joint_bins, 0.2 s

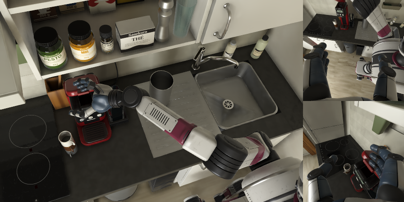R joints 139 -12 -62 89 99 -32 17, 646 -572 470, 77 -48 -42, -47 -87 13, 84, tips 0 -52 145, 23 50 147, 0 50 147, -23 49 147. L joints 149 50 97 104 -30 -74 81, 300 74 608, 15 -75 -64, -99 -14 -7, 126, tips 0 76 145, 23 -74 147, 0 -74 147, -23 -74 147. Torso joints 271. Camera 609 -45 1322, -21 -45 -87, -94 33 6

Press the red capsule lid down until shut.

120 121 131 141 156 130 107 170 128 128 128 128 128 128 128 128 128 128 128 128 127 127 127 128 127 129 128 255 128 128 128 128 128 128 128 128 128 128 128 128 129
